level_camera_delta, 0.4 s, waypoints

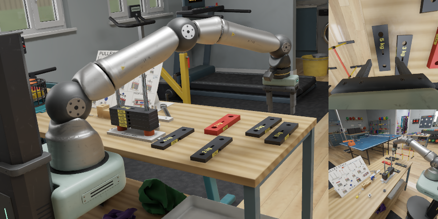R 373 419 1296, 4 100 5, -81 0 59, 68. Base. Camera 1294, -3 28 96, 100 9 0

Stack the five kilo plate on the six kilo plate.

R503580499500499500500 B500500500
